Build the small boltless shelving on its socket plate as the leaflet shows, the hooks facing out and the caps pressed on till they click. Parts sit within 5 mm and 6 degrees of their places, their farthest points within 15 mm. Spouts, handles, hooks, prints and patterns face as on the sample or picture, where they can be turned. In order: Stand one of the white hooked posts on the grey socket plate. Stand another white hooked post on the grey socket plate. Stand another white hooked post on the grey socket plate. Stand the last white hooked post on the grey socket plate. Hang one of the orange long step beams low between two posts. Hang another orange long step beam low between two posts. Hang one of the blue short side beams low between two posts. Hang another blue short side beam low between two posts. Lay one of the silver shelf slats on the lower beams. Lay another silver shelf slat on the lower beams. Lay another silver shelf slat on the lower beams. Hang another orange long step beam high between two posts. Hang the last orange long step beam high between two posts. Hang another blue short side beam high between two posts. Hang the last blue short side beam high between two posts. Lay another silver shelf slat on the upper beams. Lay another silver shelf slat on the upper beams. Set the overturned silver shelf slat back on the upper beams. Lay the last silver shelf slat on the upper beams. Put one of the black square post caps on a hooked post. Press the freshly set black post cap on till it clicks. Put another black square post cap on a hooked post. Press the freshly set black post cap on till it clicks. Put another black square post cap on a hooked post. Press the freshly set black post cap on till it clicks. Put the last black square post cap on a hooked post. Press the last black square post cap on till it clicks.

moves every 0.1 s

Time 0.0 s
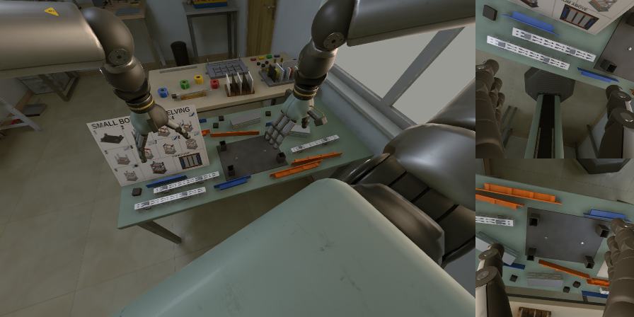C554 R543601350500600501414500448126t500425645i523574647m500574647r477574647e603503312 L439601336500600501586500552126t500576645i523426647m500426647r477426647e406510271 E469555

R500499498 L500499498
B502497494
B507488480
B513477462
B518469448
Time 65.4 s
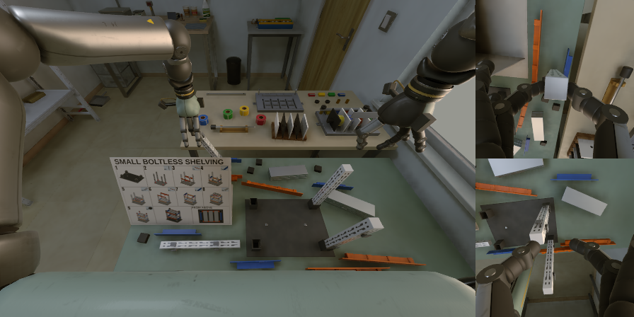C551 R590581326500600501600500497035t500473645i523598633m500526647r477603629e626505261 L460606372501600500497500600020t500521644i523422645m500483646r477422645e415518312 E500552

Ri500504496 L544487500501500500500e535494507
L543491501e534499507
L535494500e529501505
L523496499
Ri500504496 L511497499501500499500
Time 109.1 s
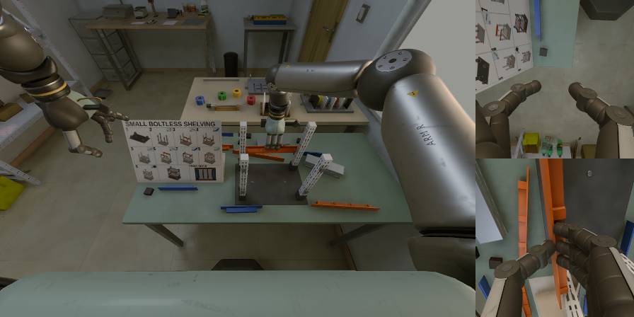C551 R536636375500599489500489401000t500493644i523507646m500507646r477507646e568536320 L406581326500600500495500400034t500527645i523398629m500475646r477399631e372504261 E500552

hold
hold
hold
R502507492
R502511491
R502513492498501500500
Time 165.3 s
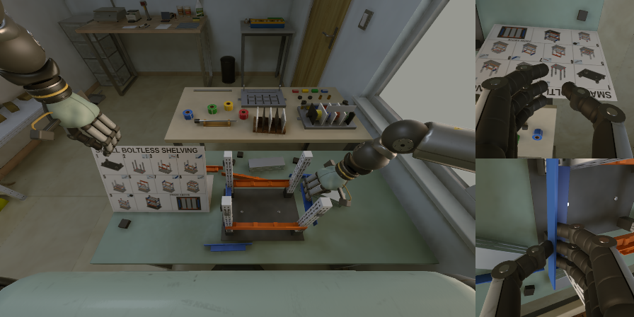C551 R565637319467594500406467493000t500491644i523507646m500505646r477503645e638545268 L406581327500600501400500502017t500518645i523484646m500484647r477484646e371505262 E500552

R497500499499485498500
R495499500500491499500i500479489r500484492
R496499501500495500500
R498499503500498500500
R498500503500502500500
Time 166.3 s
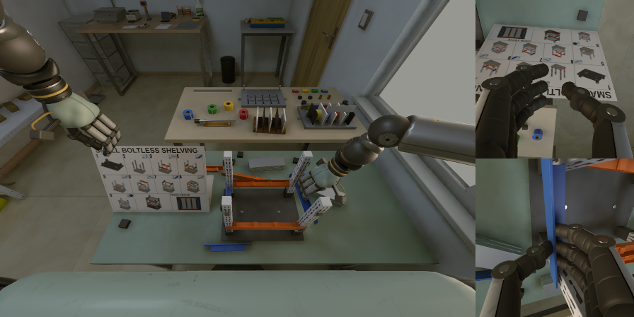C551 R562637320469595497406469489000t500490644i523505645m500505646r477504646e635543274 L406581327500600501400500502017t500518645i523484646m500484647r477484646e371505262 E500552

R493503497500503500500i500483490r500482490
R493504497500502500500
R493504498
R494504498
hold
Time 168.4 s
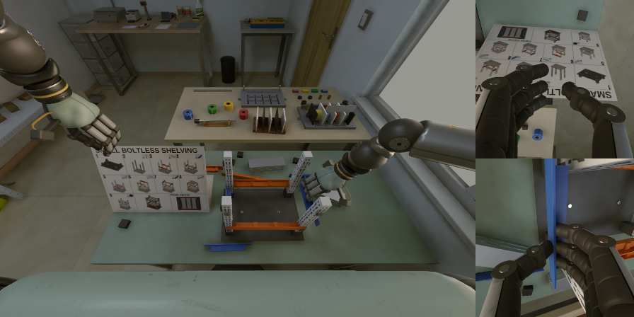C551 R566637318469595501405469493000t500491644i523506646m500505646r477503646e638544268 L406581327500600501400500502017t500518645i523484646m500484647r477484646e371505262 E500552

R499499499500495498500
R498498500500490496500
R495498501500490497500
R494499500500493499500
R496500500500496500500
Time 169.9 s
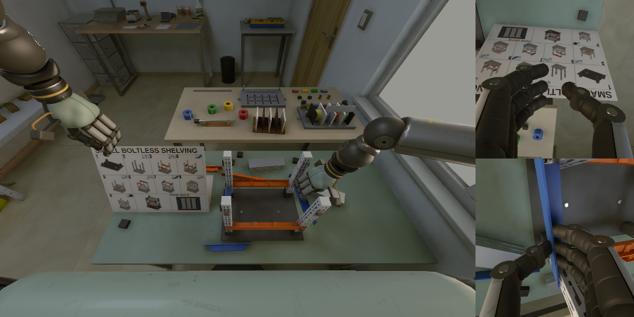C551 R560638320472596501404473493000t500490644i523503645m500504645r477504646e634543276 L406581327500600501400500502017t500518645i523484646m500484647r477484646e370505262 E500552

Ri500485492m500482490r500482490
hold
hold
R498502501501498502500
R500501503502496504500
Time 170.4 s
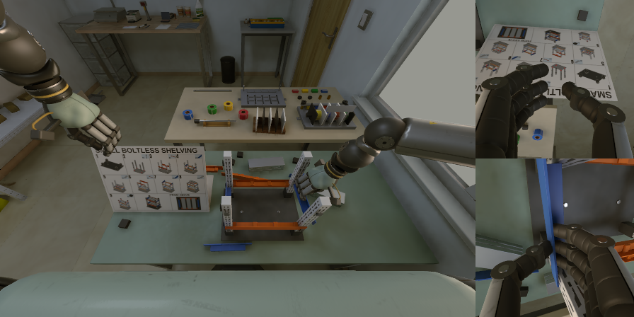C551 R561638320471596501405471491000t500490644i523504645m500504646r477504646e634544275 L406581327500600501400500502017t500518645i523484646m500484647r477484646e371505262 E500552

R500501503501497505500
R499502504501499504500
R496503503501503504500
R494503502501506504500
R493504501501507504500t500533478i500485492m500483491r500482490
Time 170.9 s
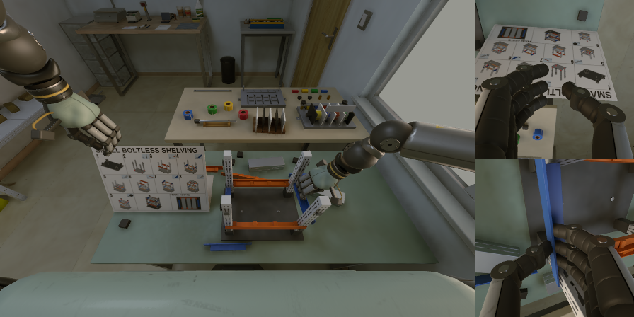C551 R560639321465594502406465496000t500490644i523504645m500504645r477505646e636546272 L406581327500600501400500502017t500518645i523484646m500484647r477484646e371505263 E500552

R493504500501507504500e503501494
R493503499501505503500e503502495
R493502499e501502499
R494502499501501501500
Ri500486493r500480489
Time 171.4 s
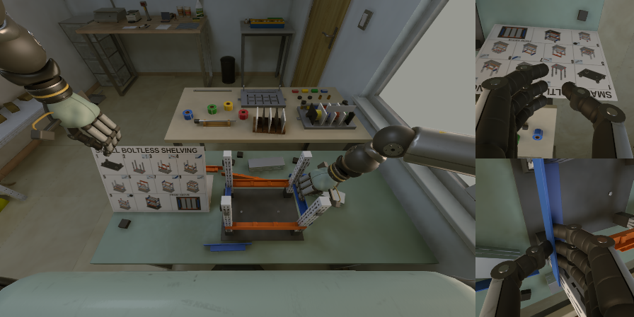C551 R560640320463593504407463501000t500490644i523503644m500504646r477505647e637546269 L406581327500600501400500502017t500518645i523484646m500484647r477484646e371505262 E500552

hold
hold
R494503499501502500500
R493505499501504499500
R493506499
R494507499501501500500
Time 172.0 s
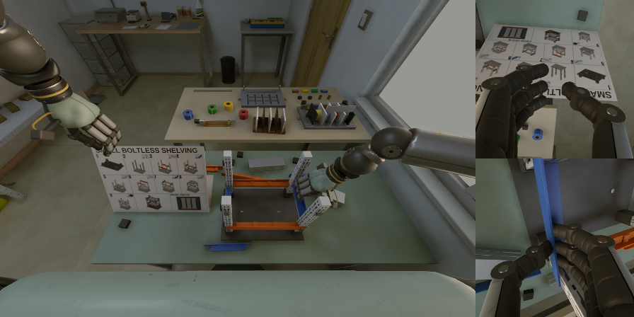C551 R559641320464593506407464504000t500490644i523504644m500504646r477505647e637546270 L406581327500600501400500502017t500518645i523484646m500484647r477484646e371505263 E500552

R495507499
R495507499
R496507500
hold
hold
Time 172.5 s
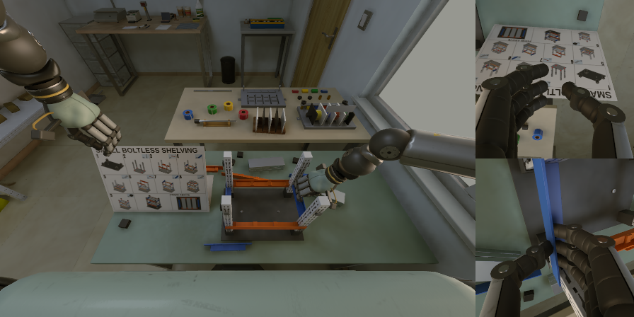C551 R559642320465593506407464504000t500490644i523504644m500504646r477505647e637547271 L406581327500600501400500502017t500518645i523484646m500484647r477484646e371505263 E500552

hold
R496509499
R496513499501500500500
R497515499
R497514499501500500500
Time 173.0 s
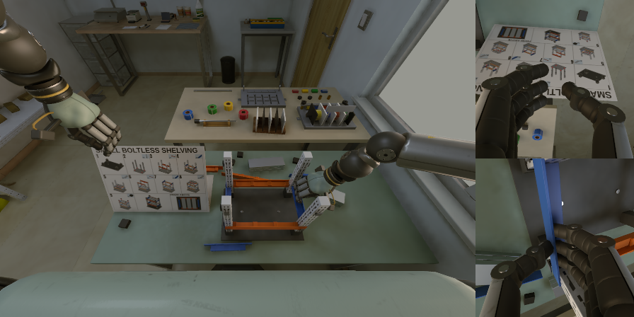C551 R559645320465594506406465504000t500490643i523504644m500505646r477505647e637547271 L406581327500600501400500502017t500518645i523484646m500484647r477484646e371505263 E500552

R498514499
R499512500e500511501
R500511500e501510500
Re500505501
R500508499
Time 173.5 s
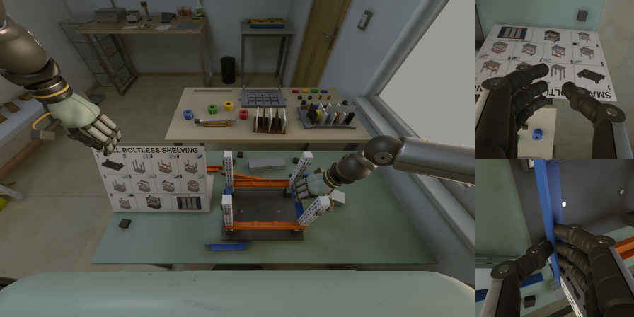C551 R560647320465593506407465504000t500491643i523504644m500505646r477506647e637550271 L406581327500600501400500502017t500518645i523484646m500484647r477484646e371505263 E500552

hold
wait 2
R499504499t500517491i500492497m500491496r500490495
R499501499t500499500i500499500m500499500r500499500
R499500499i500501500m500501500r500501500
R499499499
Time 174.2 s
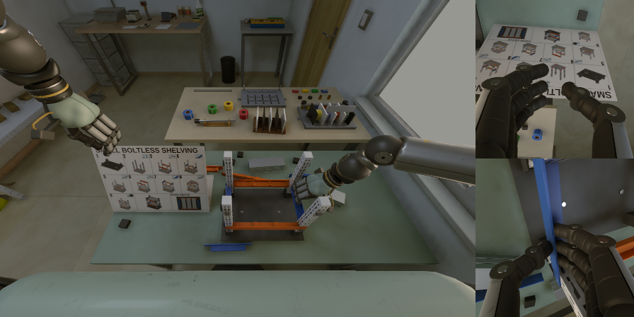C551 R560647319465593506407465504000t500489644i523505645m500506646r477507647e637550271 L406581327500600501400500502017t500518645i523484646m500484647r477484646e371505262 E500552

R499493499t500500499i500501500
R499486499i500501500m500501500r500501500
R500480499500499500500t500496500i500505500m500505500r500505500
R500476499t500490500i500510500m500511500r500511499
R499475499t500487501i500514501m500514500r500514499
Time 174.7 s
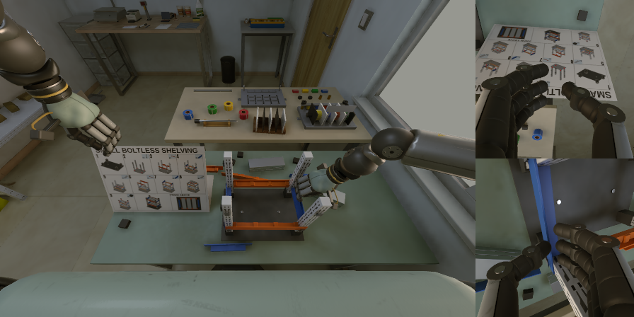C551 R559639319465593506407465503008t500485644i523510645m500510646r477511647e638548268 L406581327500600501400500502017t500518645i523484646m500484647r477484646e371505262 E500552

R498475499t500486501i500515501m500515500r500515499
R498477499t500486501i500515501m500514500r500514500
R497477498500501500500t500486501i500514501m500513501r500513501e498490500
R494469498500502500500t500486500i500513500m500513500r500512500
R491461497500503499500t500487500i500513500m500513500r500512500
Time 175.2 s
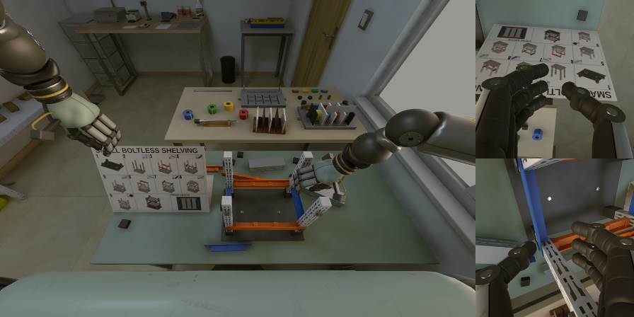C551 R558625319465593507407465505047t500466645i523531646m500531647r477531647e638543267 L406581327500600501400500502017t500518645i523484646m500484647r477484646e371505262 E500552

R490456497500504499500t500487500i500513500m500513500r500512500
R489456497499504499500t500487500i500513500m500512500r500512500
R485468501499507499500t500487500i500512500m500512500r500512500
R480486507499511498500t500490500i500509500m500509500r500509500e485481523
R471502516498517497500t500495500r500506500
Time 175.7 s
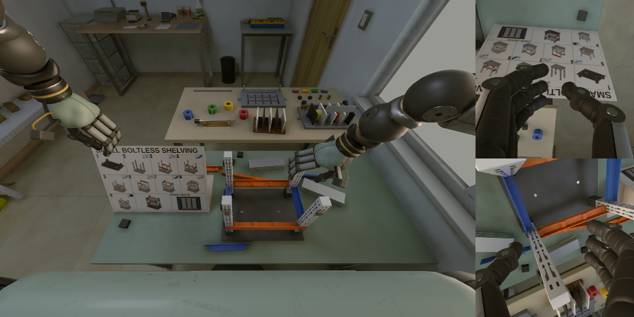C551 R550607320468594510407467517081t500449645i523548647m500548647r477548647e635534272 L406581327500600501400500502017t500518645i523484646m500484647r477484646e371505262 E500552

R463513523498523495500
R458518525497526495500
R461518524498525496500
R472519523498522496500e457496541
R484520524497520497500e464502531
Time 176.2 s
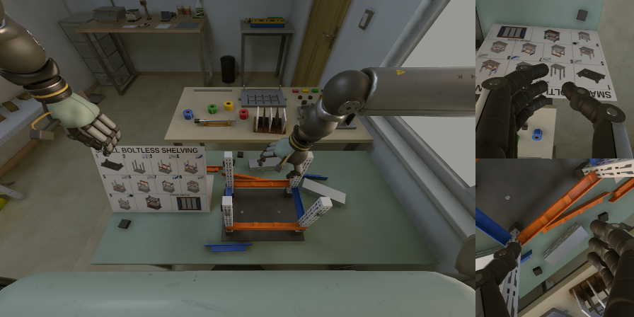C551 R531616333482597516421477557085t500447645i523550647m500550647r477551647e612528299 L406581327500600501400500502017t500518645i523484646m500484647r477484646e372505262 E500552

R496525530496520498500e474510523
R505532536495521498500e476517521
R508536542495524498500e475520521
R509540546494526497500
R509542548493527497500
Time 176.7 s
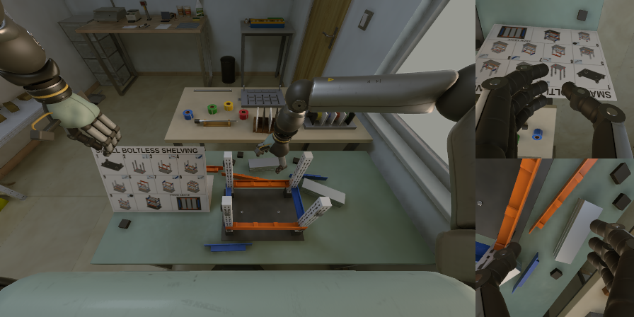C551 R532634354493599510452488587085t500447645i523550647m500550647r477551647e596537312 L406581327500600501400500502017t500518645i523484646m500484647r477484646e371505262 E500552

R508540546494526497500
R507535541495524497500
R507528533496519498500
R505521521498512499500
R503516511499507499500
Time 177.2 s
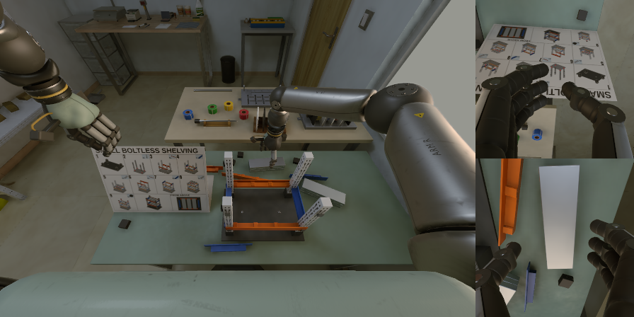C551 R536652374499600500488500599085t500447645i523550647m500550647r477551647e579551320 L406582326500600501400500502017t500518645i523484646m500484647r477484646e371505261 E500552

R502513504
R501512500e493506501
R501508499
hold
hold
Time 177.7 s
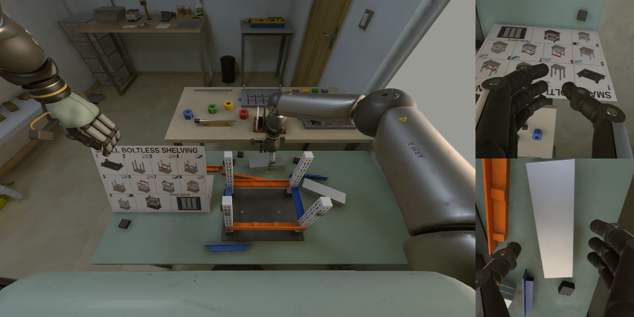C551 R536657375500600500491500600085t500447645i523550647m500550647r477551647e575553321 L406581326500600501400500502017t500518645i523484646m500484647r477484646e371505261 E500552

hold
hold
hold
R502499499
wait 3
R501505499t500505500i500496500m500497500r500497500
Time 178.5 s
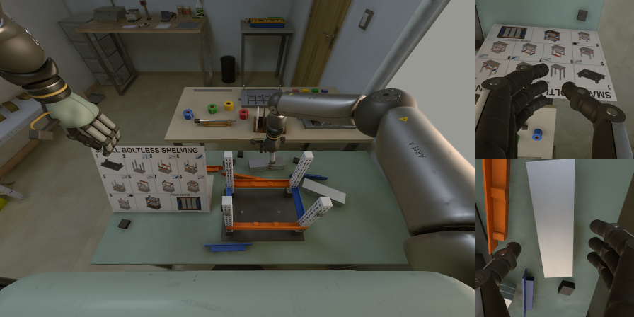C551 R536658375500600500491500600085t500447645i523550647m500550647r477551647e576553321 L406581326500600501400500502017t500518645i523484646m500484647r477484646e371505261 E500552

R502510500500501501500t500509500i500493500m500493500r500494500
R502513500t500512500i500490500m500490500r500490500
R501513499t500510500i500489500m500488500r500489500
R500512498i500488500m500488500r500488500
R500508499t500505500i500489500m500489500r500488500
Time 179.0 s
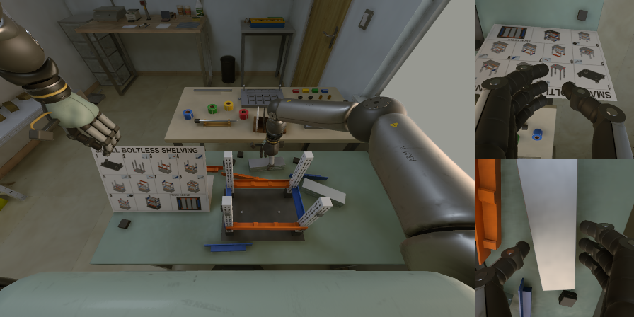C551 R536664375499600500492500600059t500459645i523536647m500536647r477537647e574558321 L406581326500600501400500502017t500518645i523484646m500484647r477484646e371505261 E500552

R501505499t500506500i500495500m500495500r500495500
R502502499t500504500i500496500m500496500r500495500
Rt500505500
Rt500507498i500496499m500496499r500496499
Rt500522495i500489498m500489498r500489498
Rt500535488i500482496m500481495r500481495
R501497499t500536487i500481495m500480495r500480495
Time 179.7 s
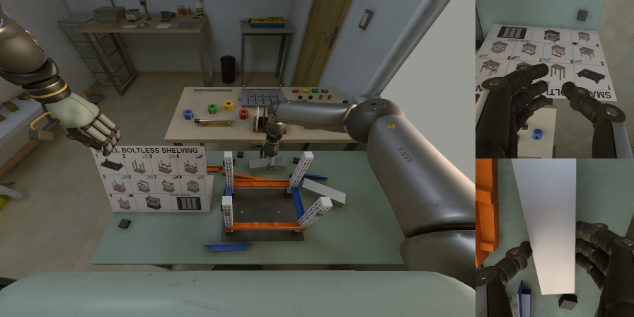C551 R536666375499600500492500600049t500465645i523531646m500531646r477531647e574559321 L406581326500600501400500502017t500518645i523484646m500484647r477484646e371505261 E500552

R500493499t500534488i500480495m500480495r500480495
R500486499t500531490i500482496m500481496r500481496
R501481498t500529491i500483496m500483496r500482496
R501481498t500527492i500484496r500484496
R500486499t500526493i500485497m500484497
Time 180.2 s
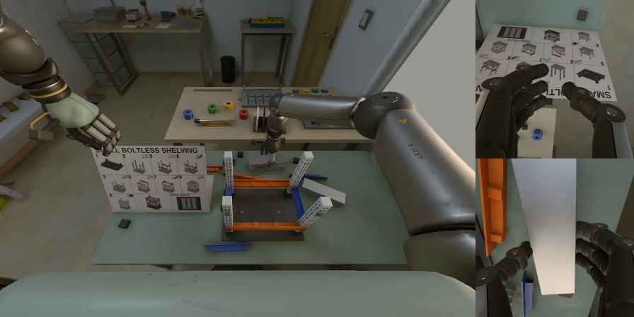C551 R536658375499600500492500600049t500465645i523531646m500531646r477531647e576555320 L406581326500600501400500502017t500518645i523484646m500484647r477484646e371505261 E500552

R500492499t500525493m500485497r500485497
Rt500524493i500486497
Rt500524494
Rm500486497r500486497
Rt500523494
hold
R501498498500499500500
R499494495500496500500
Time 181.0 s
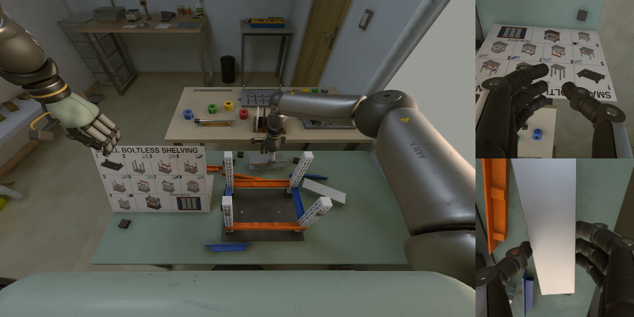C551 R536657375499600500491500600049t500464645i523531646m500531647r477531647e576554320 L406581326500600501400500502017t500518645i523484646m500484647r477484646e371505261 E500552

R496488491500493500500
R491477483500486500500e506482499
R487469475500480500500e509473497
R485464471500477501500e508472496
R485464470500476501500e508474495
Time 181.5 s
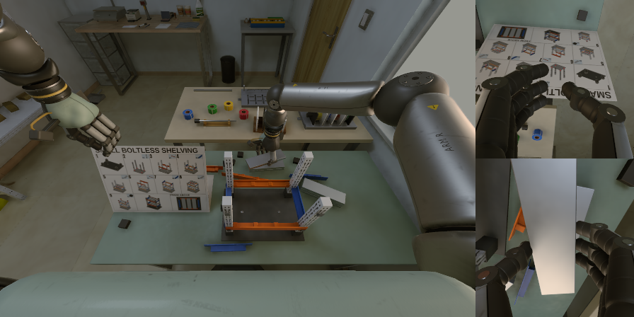C551 R530644365499600500463499593049t500464645i523531646m500531647r477531647e581543319 L406581326500600501400500502017t500518645i523484646m500484647r477484646e371505261 E500552

R487471471500477500500e504479496
R489481469499479500500e504484496
R488490463499478500500
R487494455500476500500
R486496447500473500500
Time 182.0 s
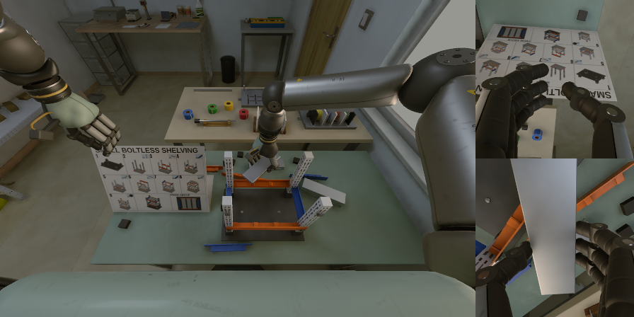C551 R523635346499600500427499568049t500464645i523531646m500531647r477531647e585534316 L406581326500600501400500502017t500518645i523484646m500484647r477484646e371505261 E500552

R486496443499471500500e501491498
R487496448499473500500
R488497457499477500500
R488499470499482500500
R486501478499484500500
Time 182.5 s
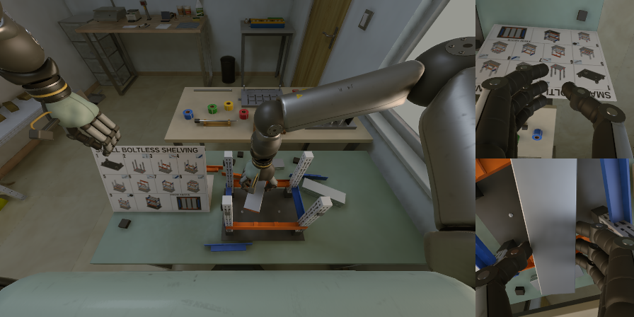C551 R515633322499600500404499528049t500464645i523531646m500531647r477531647e582531317 L406581327500600501400500502017t500518645i523484646m500484647r477484646e371505262 E500552

R481503481499484501500
R478505482499483501500
R481505486500486500500
R488505491500491500500e482500503
R495508495
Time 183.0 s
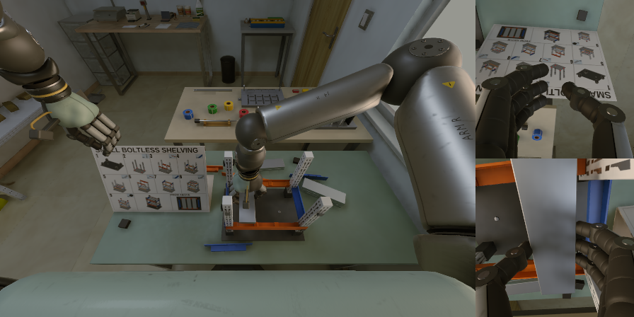C551 R505636314500600499400500501049t500464645i523531646m500531647r477531647e572532319 L407581327500600501400500502017t500518645i523484646m500484647r477484646e372505262 E500552

R500509498500499500500
R502506499
R501503499
hold
R501499499
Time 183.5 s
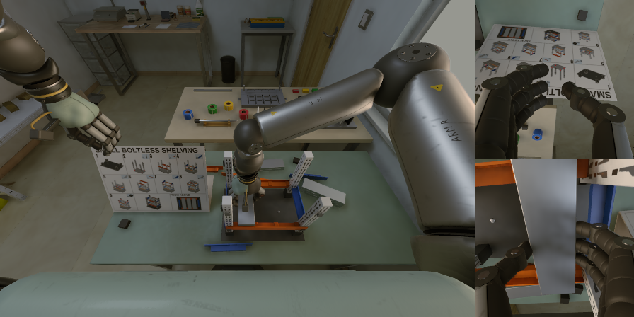C551 R505640314500600499400500501049t500464645i523531646m500531647r477531647e570534320 L407581327500600501400500502017t500518645i523484646m500484647r477484646e371505262 E500552

hold
hold
R499500498499500501500
R498502498498500501500
R499503498497501500500
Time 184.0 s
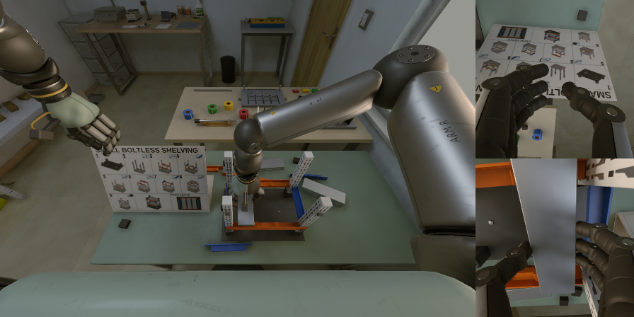C551 R504640314499600497400499501049t500464645i523531646m500531647r477531647e571535320 L407581327500600501400500502017t500518645i523484646m500484647r477484646e371505262 E500552

R500504500496500500500
R500504502497500500500
R501503504
R501503502502500500500
R501504499504500500500
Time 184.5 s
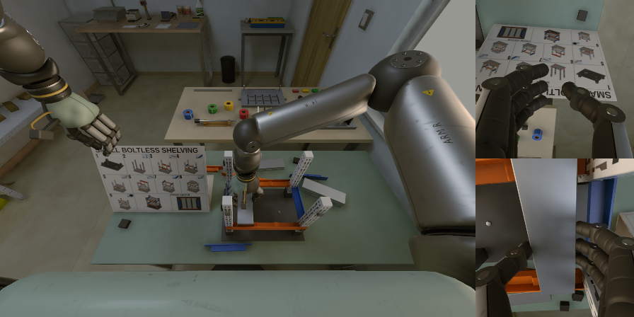C551 R504643315499600495400499501049t500464645i523531646m500531647r477531647e570537320 L407581327500600501400500502017t500518645i523484646m500484647r477484646e371505262 E500552

R501506497504500500500
R501507497503500500500
R501507498
R501506498
hold
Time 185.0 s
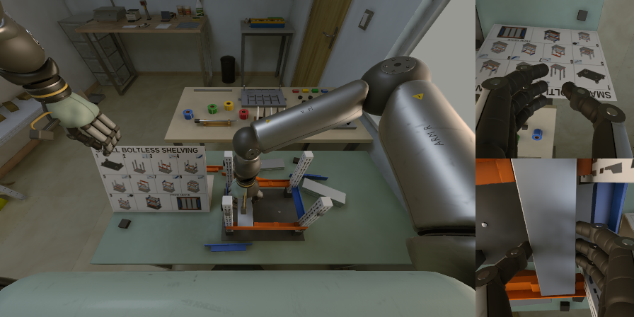C551 R504646314499600498400499501049t500464645i523531646m500531647r477531647e569539321 L407581327500600501400500502017t500518645i523484646m500484647r477484646e371505262 E500552

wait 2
R501500499t500517496i500490498m500489498r500490498
Rt500506499i500497499m500496499r500496499
Rt500499500i500501500m500501500r500501500
hold
Ri500501500m500501500r500501500
Rt500499500i500501500m500501500r500501500
Rt500498500i500503500m500503500r500503500
Rt500493500i500508500m500509500r500509500
Rt500490500i500511500m500511500r500511500
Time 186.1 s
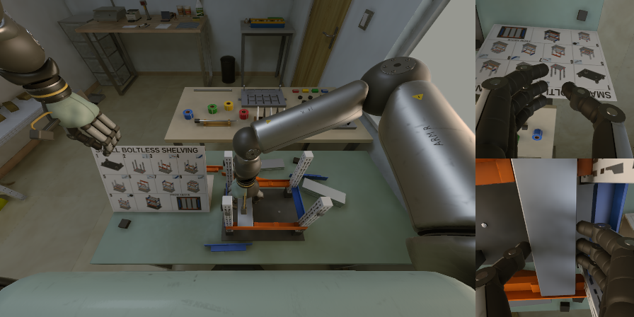C551 R504647314499600498400499501057t500460645i523535646m500536647r477536647e569539321 L407581327500600501400500502017t500518645i523484646m500484647r477484646e372505262 E500552

Rt500488500i500512500m500512500r500512500
Rt500488500i500512500m500511500r500511500
Rt500493500m500508500
Rr500507500
Ri500504500m500505500
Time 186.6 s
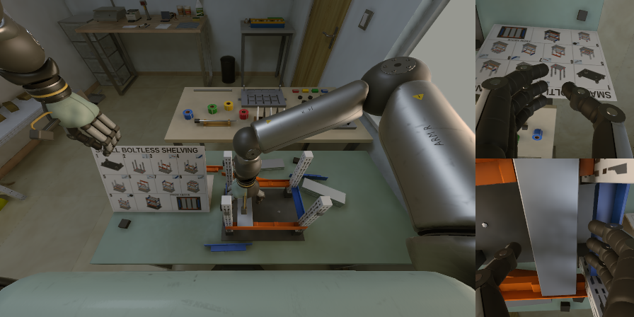C551 R504646314499600498400499501083t500448645i523549647m500549647r477548647e569539321 L406581327500600501400500502017t500518645i523484646m500484647r477484646e371505262 E500552

Ri500504500r500505500
Rm500505499r500506499
Ri500504500
Rm500505499r500506499
Ri500504500
Rm500505500
Ri500504499r500506499
Ri500505499
R498499499r500506500
R498493499
R498486499i500504500
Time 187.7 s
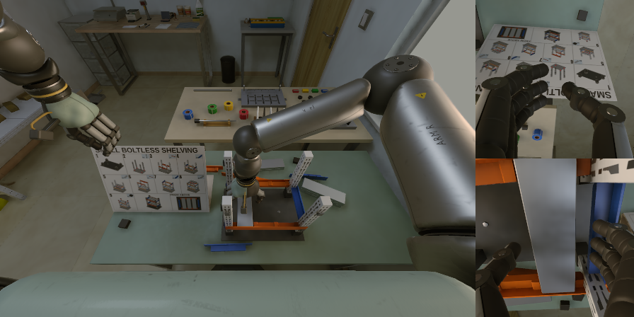C551 R504644314499600498400499501088t500448645i523554646m500554646r477555646e569538321 L406581327500600501400500502017t500518645i523484646m500484647r477484646e371505262 E500552

R501481499i500499500m500501500r500500501
R504478500501501500500i500497500m500497500r500496500
R510483503501506500500
R517489507500511500500e516491495
R522493513500516500500
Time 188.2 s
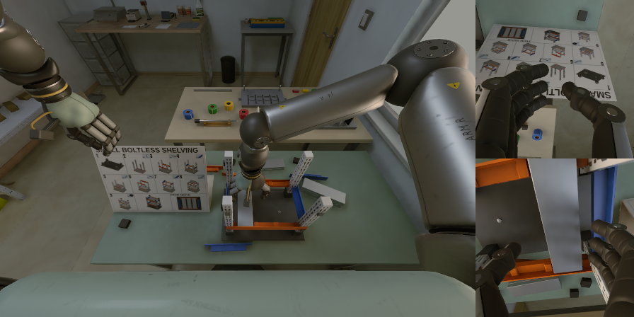C551 R509636317499600499401499513086t500448645i523552646m500552646r477552646e575532319 L407581327500600501400500502017t500518645i523484646m500484647r477484646e372505262 E500552

R525494520500520500500
R524496529500523500500
R522498538500525500500
R522500546500527500500
R523502551501530499500e507505499
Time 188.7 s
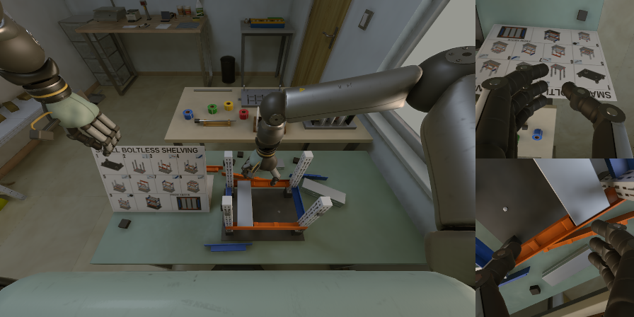C551 R521635337499600499418499557086t500447645i523552646m500552646r477552646e586534316 L406581327500600501400500502017t500518645i523484646m500484647r477484646e371505262 E500552

R524507553501532499500e502507501
R522514551501532500500
R520523548501532500500
R518530545501531499500
R516533541501530499500
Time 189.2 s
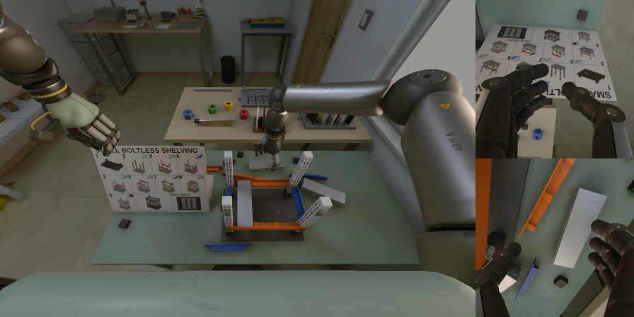C551 R533647364500600499465501594086t500447645i523552646m500552646r477552646e583543318 L406581327500600501400500502017t500518645i523484646m500484647r477484646e371505261 E500552

R513531536502526500500
R509526526502519500500
R506521516501512500500
R503517507501506500500e488510503
R500514501e491507503
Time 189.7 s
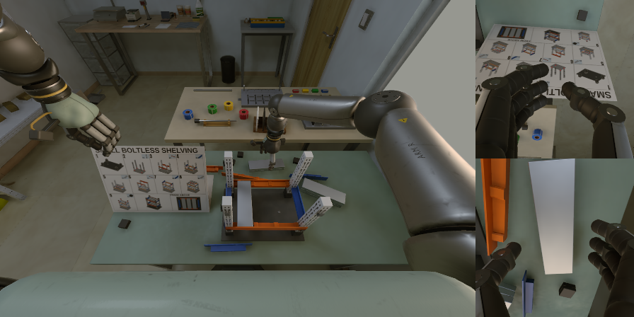C551 R536660375500600500490500600086t500447645i523552646m500552646r477552646e576554320 L406581326500600501400500502017t500518645i523484646m500484647r477484646e371505261 E500552

R500507500e495505501
R500503499e498506500
Re498504501
hold
hold
hold
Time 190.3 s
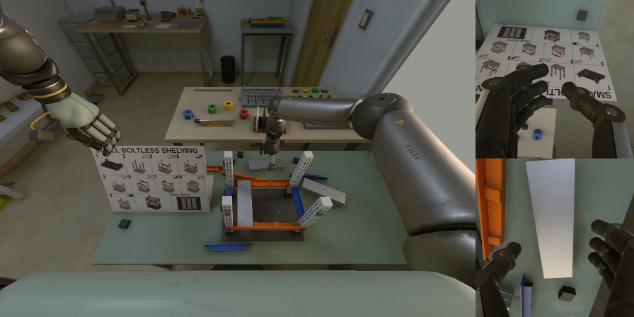C551 R536661375500600500490499600086t500447645i523552646m500552646r477552646e576555320 L406581326500600501400500502017t500518645i523484646m500484647r477484646e371505261 E500552

R501504499500501500500i500497500m500498500r500498500
R501509500t500503500i500493500m500494500r500494500
R501512500t500507500i500490500m500491500r500491500
R501512499t500510500i500489500m500489500r500489500
R501511498t500510500i500488500m500488500r500488500
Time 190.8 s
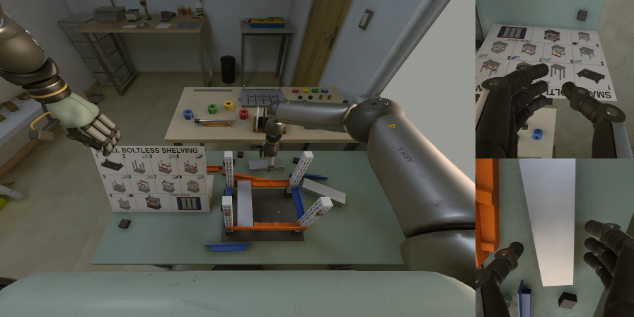C551 R536666375500600500491500600074t500452645i523543646m500544646r477544646e574559321 L406581326500600501400500502017t500518645i523484646m500484647r477484646e371505261 E500552

R501508499500500500500t500508500i500488500m500488500r500488500
R501504499t500506500i500495500m500495500r500495500
R500502499t500507500i500495500m500495500r500495500
Rt500504500m500496500r500496500
Rt500505500
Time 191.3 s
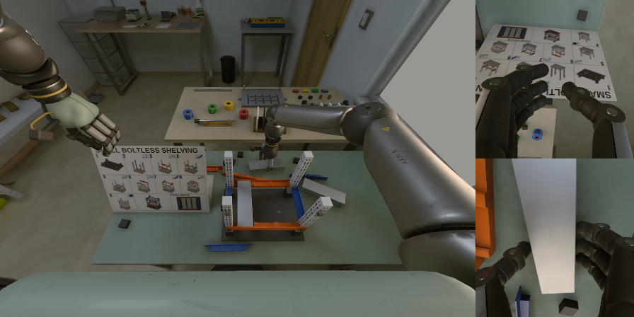C551 R536669375500600500491500600054t500462645i523533646m500533646r477533647e573561321 L406581326500600501400500502017t500518645i523484646m500484647r477484646e371505261 E500552

Rt500501500i500501500m500500501r500500501
Rt500515497i500494499m500494499r500494499
R501497499t500529492i500486498m500486497r500486497
R501493499t500539485i500479495m500479494r500479494
R501486499t500535487i500481495m500480495r500480495
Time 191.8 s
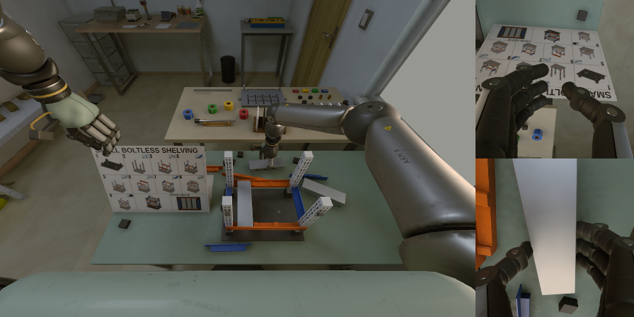C551 R536667375500600500491500600048t500465644i523532646m500532647r477532647e573560321 L406581326500600501400500502017t500518645i523484646m500484647r477484646e371505261 E500552

R501481498t500533488i500480495
R501482499t500530491i500481496m500481496r500481496
R501486499t500528491i500482496m500482496r500482496
R501492499t500527492i500483496m500483496r500483496
R501496499t500526492i500484496m500484496r500484496
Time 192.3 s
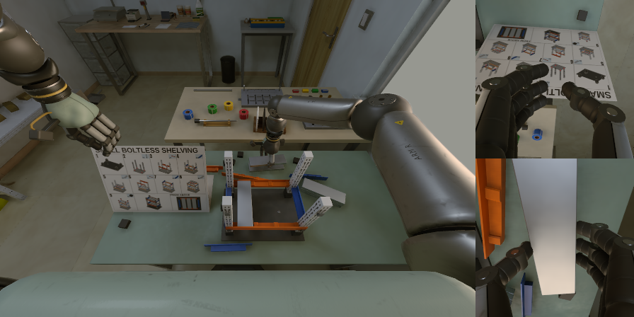C551 R536660375500600500491500600049t500465644i523532646m500532647r477532647e576556320 L406581326500600501400500502017t500518645i523484646m500484647r477484646e371505261 E500552

Rt500525493
Ri500485497r500485497
Rm500485497
hold
R501498498
R500494496500497500500e499495500
R499488492500493500500e502488500
R498477486500487500500
R497467480500482501500
